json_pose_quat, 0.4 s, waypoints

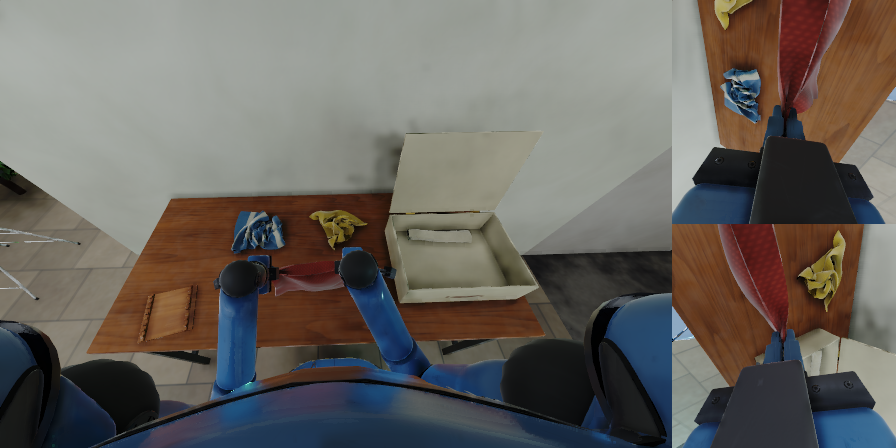R 400 -56 266, 47 0 -88, 88 0 47, 7. L 399 184 242, 47 0 -88, -88 0 -47, 8. Base. Camera 103 -3 873, 60 -2 -80, -4 -100 0
{"right": {"position": [0.400, -0.056, 0.266], "rotation": [0.173, 0.686, 0.686, 0.170], "gripper": 0.007}, "left": {"position": [0.399, 0.184, 0.242], "rotation": [0.170, -0.685, 0.687, -0.171], "gripper": 0.008}, "base": [0.000, 0.000, 0.000]}

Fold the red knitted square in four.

{"right": {"position": [0.438, -0.057, 0.270], "rotation": [0.175, 0.686, 0.685, 0.173], "gripper": 0.008}, "left": {"position": [0.439, 0.184, 0.235], "rotation": [0.163, -0.687, 0.689, -0.164], "gripper": 0.005}}
